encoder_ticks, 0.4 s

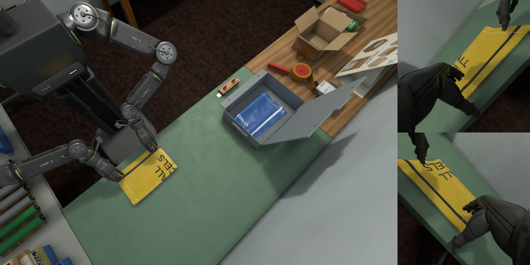R joints 60 43 -101 117 11 -66 88, 450 -97 46, 7 2 -100, 98 17 8, 78, tips 12 -7 104, 18 82 106, 3 86 105, -11 86 102, -23 83 89. L joints 56 42 -97 117 10 -67 85, 446 94 45, 8 -1 -100, -98 17 -8, 80, tips 12 7 104, 17 -86 105, 4 -86 105, -10 -86 102, -24 -85 87. Torso joints 782. Base. Camera 829 104 951, -26 23 -94, 67 75 -1
2725,2534,897,3378,2169,1301,3045,78,12,-7,104,18,82,106,3,86,105,-11,86,102,-23,83,89,2682,2531,943,3381,2158,1281,3016,80,12,7,104,17,-86,105,4,-86,105,-10,-86,102,-24,-85,87,782,0,0,2048

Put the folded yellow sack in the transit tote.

2757,2509,903,3330,2308,1315,2983,78,12,-7,105,18,85,105,3,85,105,-10,86,102,-24,85,87,2720,2511,942,3336,2291,1299,2965,79,12,6,105,17,-86,105,4,-86,105,-10,-86,102,-23,-85,87,782,0,0,2048
